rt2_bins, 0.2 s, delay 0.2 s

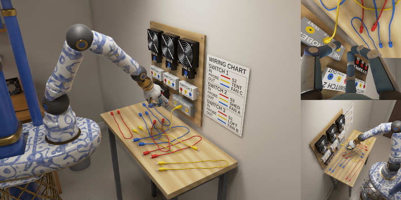R 552 62 142, 48 29 -82, -57 82 -4, 18, tips 0 -34 147, 8 4 146, -8 4 147. Base. Camera 179 -1123 771, 23 87 -44, 96 -28 -4

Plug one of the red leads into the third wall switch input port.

0 121 134 111 123 132 156 223 128 128 128 128 128 128 128 128 128 128 128 128
